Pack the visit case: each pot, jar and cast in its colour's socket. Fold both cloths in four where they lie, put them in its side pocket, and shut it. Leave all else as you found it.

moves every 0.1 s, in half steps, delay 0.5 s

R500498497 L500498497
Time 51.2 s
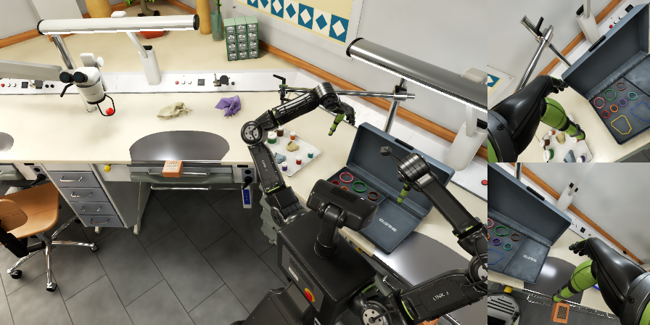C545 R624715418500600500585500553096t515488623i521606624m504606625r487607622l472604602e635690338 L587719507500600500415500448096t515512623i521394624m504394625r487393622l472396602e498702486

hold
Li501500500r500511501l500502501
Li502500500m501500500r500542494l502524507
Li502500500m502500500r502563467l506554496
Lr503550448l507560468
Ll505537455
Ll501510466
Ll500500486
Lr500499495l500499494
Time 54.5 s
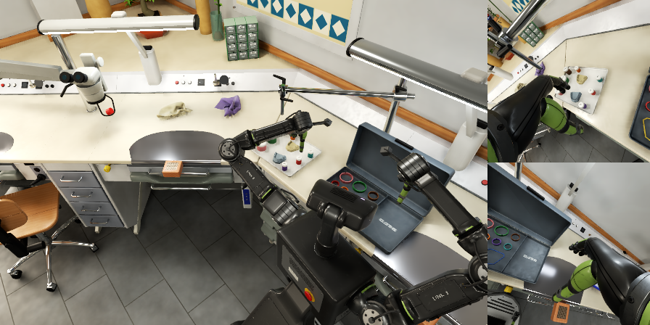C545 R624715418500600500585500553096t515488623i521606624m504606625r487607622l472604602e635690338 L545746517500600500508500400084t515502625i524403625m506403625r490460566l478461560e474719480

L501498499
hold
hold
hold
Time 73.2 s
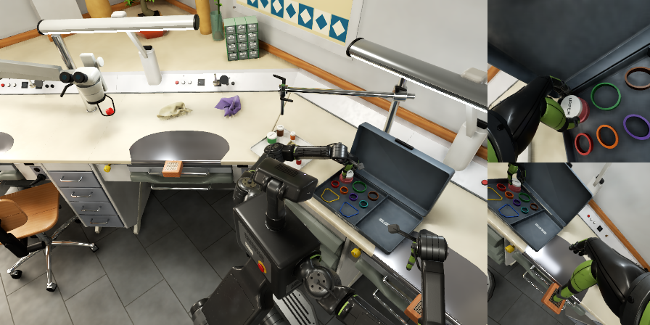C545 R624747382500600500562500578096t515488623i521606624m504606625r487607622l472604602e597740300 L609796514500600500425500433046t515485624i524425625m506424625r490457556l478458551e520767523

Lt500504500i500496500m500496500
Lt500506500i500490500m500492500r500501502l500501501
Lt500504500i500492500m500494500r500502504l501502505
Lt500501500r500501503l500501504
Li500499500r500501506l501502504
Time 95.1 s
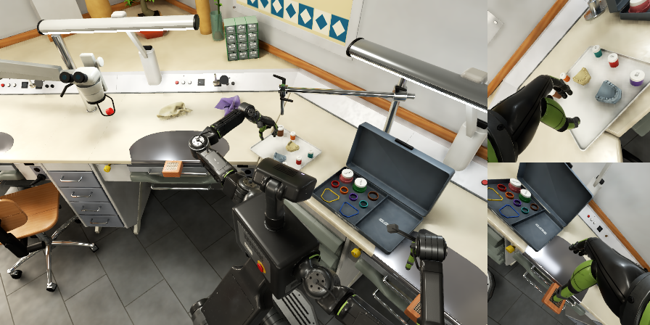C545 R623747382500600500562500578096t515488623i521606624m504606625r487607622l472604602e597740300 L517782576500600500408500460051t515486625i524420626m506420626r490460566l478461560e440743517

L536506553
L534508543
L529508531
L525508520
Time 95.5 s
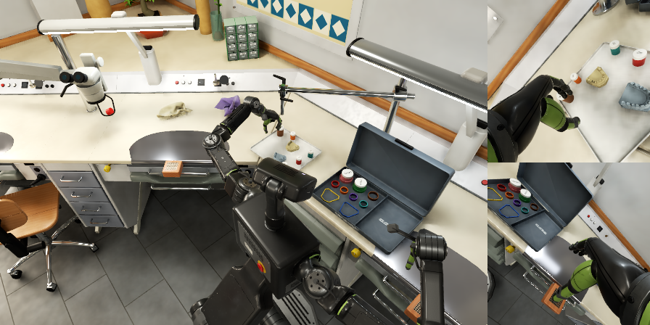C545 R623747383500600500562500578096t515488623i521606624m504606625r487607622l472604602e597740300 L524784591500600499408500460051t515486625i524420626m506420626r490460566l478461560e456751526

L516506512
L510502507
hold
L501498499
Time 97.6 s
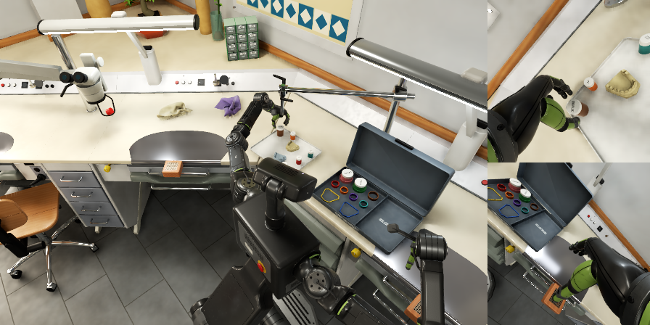C545 R623747383500600500562500578096t515488623i521606624m504606625r487607622l472604602e597740300 L535789603500600500408500460051t515486625i524421626m506420626r490460566l478461560e477755532

hold
Lt500494500i500507500m500507500
Lt500488500i500513500m500513500
Lt500488500i500513500m500513500
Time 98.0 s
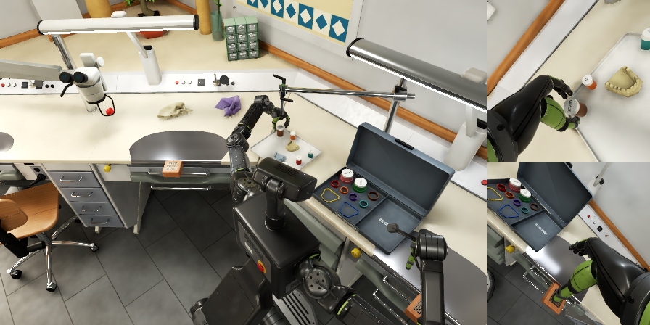C545 R623747383500600500562500578096t515488623i521606624m504606625r487607622l472604602e597740300 L536794604500600500408500460049t515485625i524422626m506421626r490460566l478461560e477756532

Lt500489500i500507500m500506500
Lt500495499i500503499m500502499l500500499
Lt501487496i499506498m500505497r500499498l501499498
Lt502480494i498510497m500510496r500500497l501500497
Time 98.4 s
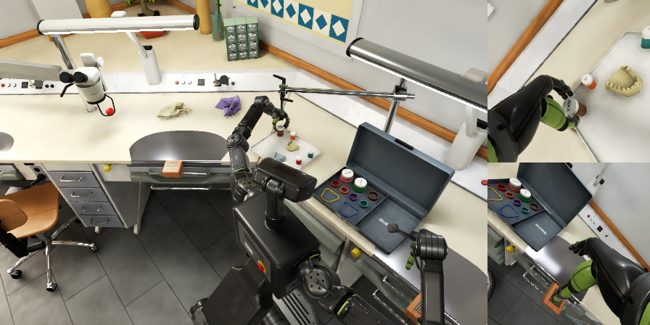C545 R623747383500600500562500578096t515488623i521606624m504606625r487607622l472604602e597740300 L535794604500600500408500460037t515480625i524428626m506428626r490460566l478461560e477756531

Lt502478494i498510497m500510496r500500497l501499497
Lt502478494i499512497m500512496r500500497
Lr500500497l500500498
Lr500500497l500500498
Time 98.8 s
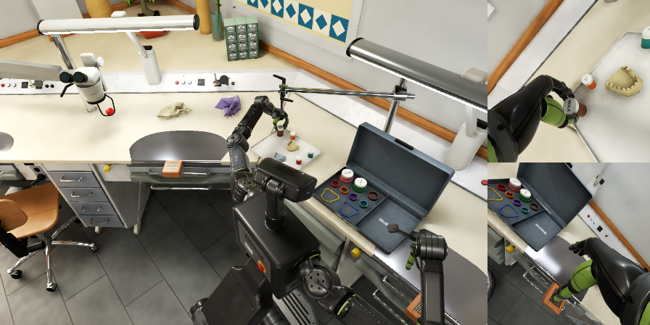C545 R623747383500600500562500578096t515488623i521606624m504606625r487607622l472604602e597740300 L535794604500600500408500460032t515478625i524432626m506431626r490460565l479461559e477756532

Ll500500498
Lr500499497l500499498
hold
L500490497m499511496r500499498l500499498
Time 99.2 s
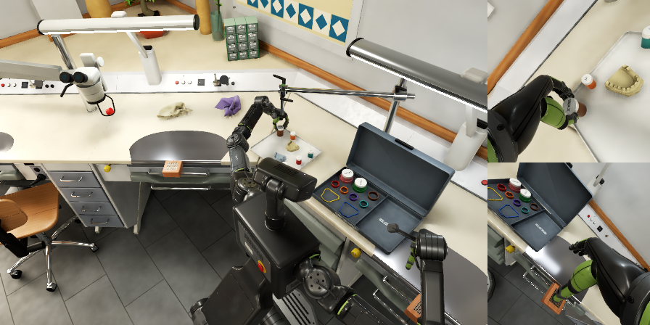C545 R623747383500600500562500578096t515488623i521606624m504606625r487607622l472604602e597740300 L535794604500600500408500460030t515477625i524432626m506431626r490460561l479460556e477756532

L498482496
L493474493
L487470488r499499499l500499499
L473472473e447484493
L460476461e425486484
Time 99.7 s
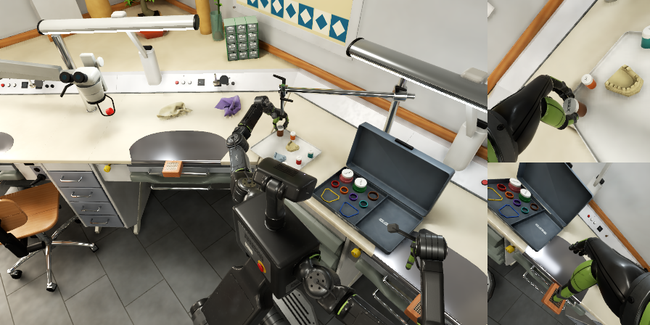C545 R623747383500600500562500578096t515488623i521606624m504606625r487607622l472604602e597740300 L535794604500600500408500460030t515477625i525433626m506431626r490459558l478459553e477756532

L451478453
L452478446
L454476437500498500500
L455474430
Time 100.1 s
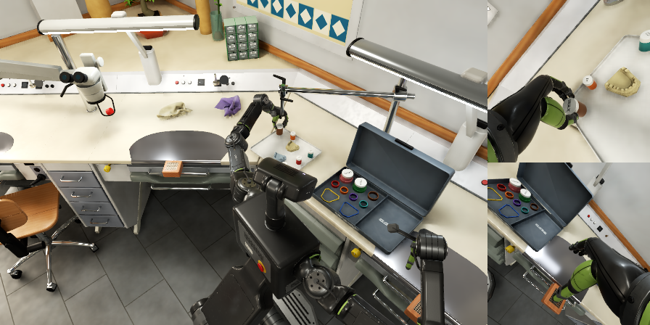C545 R623747383500600500562500578096t515488623i521606624m504606625r487607622l472604602e597740300 L534789602500600500408500460030t515477625i525433626m506431626r490458557l478458551e472754531

L457474424499498499500
L466476424499498499500
L488484420500496500500
L512490417
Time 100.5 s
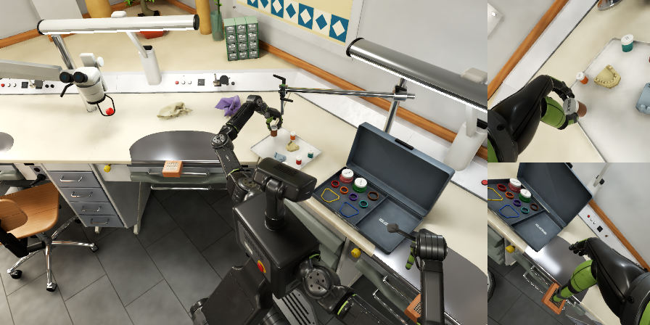C545 R623747383500600500562500578096t515488623i521606624m504606625r487607622l472604602e597740300 L523785592500600501408500460030t515477625i525433626m506431626r490458556l478458551e453750525

L525494415499496501500e473490476
L529494416e482490481
L537494420499496499500e489490488
L542496423499496499500e496496496
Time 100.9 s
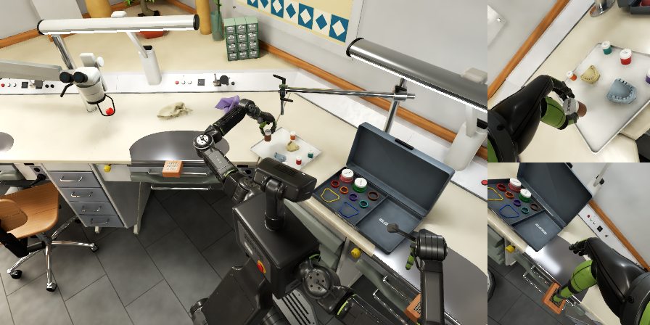C545 R623747382500600500562500578096t515488623i521606624m504606625r487607622l472604602e597740300 L515781576500600501409500458030t515477625i525433626m506431626r490458556l478458551e438741515

L548496425500494500500e509500508
L552500426500494500500e519506517
L555500429499496499500e524516524
L555498429499496499500
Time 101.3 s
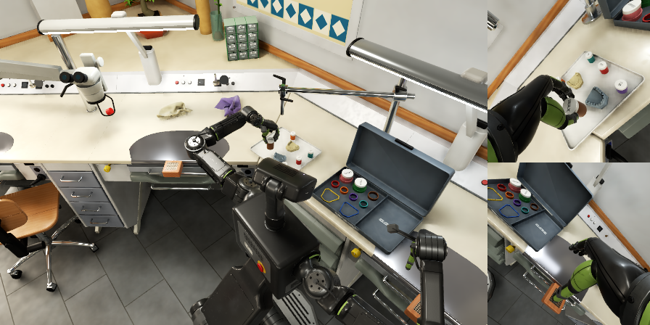C545 R623747382500600500562500578096t515488623i521606624m504606625r487607622l472604602e597740300 L520780557500600501410500455030t515477625i525433626m506431626r490458556l478458551e433738510

L556498432499494501500
L560500436499494501500
L568500442499496499500
L572500446499496499500t503478494i497512496m500511496r500499499
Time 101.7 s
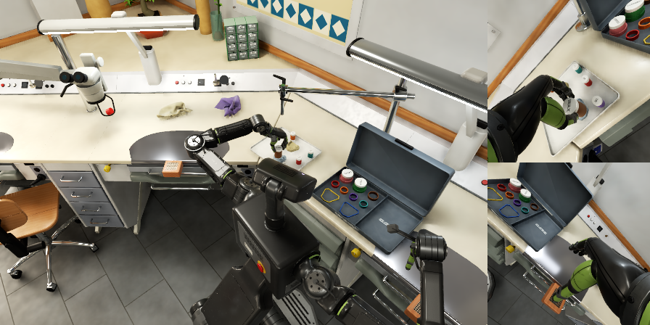C545 R623747382500600500562500578096t515488623i521606624m504606625r487607622l472604602e597740300 L531780541500600501412500452030t515477625i525433626m506431626r490458556l478458551e436739513

L575500449499496501500
L575500449499496501500e617546537
L575498449500496500500
L574498448503496500500
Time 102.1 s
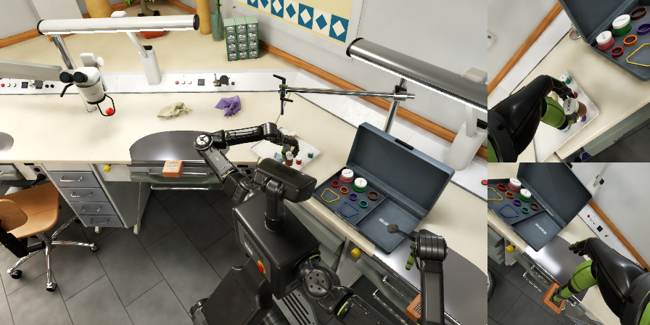C545 R623747382500600500562500578096t515488623i521606624m504606625r487607622l472604602e597740300 L543780527500600500414500449030t515477625i525433626m506431626r490458556l478458551e449748523

L574500448501496501500
L572498449500496500500
L572498449500496500500
L571500451500496500500
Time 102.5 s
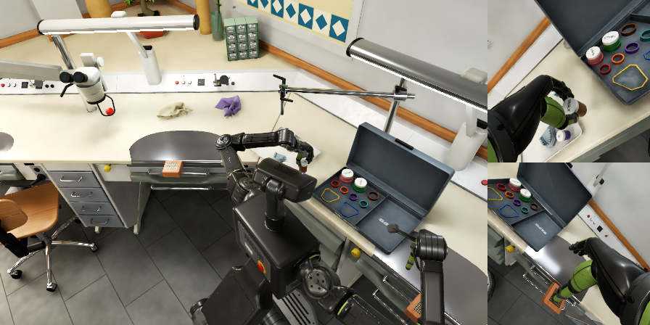C545 R623747383500600500562500578096t515488623i521606624m504606625r487607622l472604602e597740300 L559780516500600499416500446030t516477625i523432625m506432625r490457556l478458551e474758531

L572500449500494500500e592488481
L572498449t501478494i499512497m500510497e584474478
L571496451501496499500e581482473
L571498451500496497500e582478466
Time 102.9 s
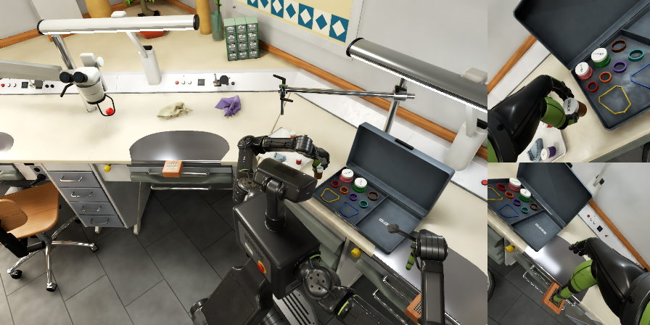C545 R623747382500600500562500578096t515488623i521606624m504606625r487607622l472604602e597740300 L575780505500600500418500443030t516477625i523432625m506432625r490457556l478458551e499762530

L571498451499496499500e574472465
L568498454500496500500e570478461
L568500466e559490461
L564508482500498497500e546498466
